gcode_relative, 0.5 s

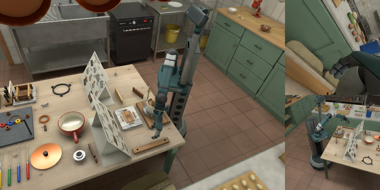R 142 717 123, 31 9 -95, -30 95 -1, 54, tips 15 13 124, 21 81 125, 4 81 125. Base. Camera 201 1534 1201, 4 -73 -68, -99 -13 8

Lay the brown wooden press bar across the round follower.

G91 G1 X-5.2 Y19.0 Z-37.9 A-0.1 B-0.1 C0.6 S53.9
